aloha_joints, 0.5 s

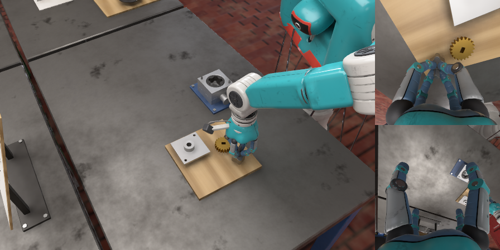R joints 112 49 -80 81 115 -99 -33, 487 -155 334, 0 0 -100, 0 100 0, 126, tips 0 -73 123, 72 0 123, 0 72 123, -72 0 123. L joints 104 66 -121 117 -84 52 15, 406 283 57, 0 1 -100, 67 -74 0, 8, tips 0 10 123, 12 0 123, 0 -12 124, -10 0 123. Torso joints 411. Camera 626 788 800, -10 -64 -76, -98 21 -4
[1.822, 1.146, -2.110, 2.036, -1.472, 0.904, 0.262, 0.07, 0.000, 0.010, 0.123, 0.012, 0.000, 0.123, 0.000, -0.012, 0.124, -0.010, 0.000, 0.123, 1.956, 0.860, -1.390, 1.412, 2.004, -1.725, -0.580, 1.00, 0.000, -0.073, 0.123, 0.072, 0.000, 0.123, 0.000, 0.072, 0.123, -0.072, 0.000, 0.123, 0.411]

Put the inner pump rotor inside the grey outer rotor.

[1.919, 1.020, -2.036, 2.046, -1.372, 0.959, 0.276, 0.00, 0.000, 0.003, 0.120, 0.001, 0.000, 0.117, 0.000, 0.002, 0.117, 0.000, 0.000, 0.118, 1.956, 0.861, -1.390, 1.413, 2.004, -1.725, -0.580, 1.00, 0.000, -0.073, 0.123, 0.072, 0.000, 0.123, 0.000, 0.072, 0.123, -0.072, 0.000, 0.123, 0.411]
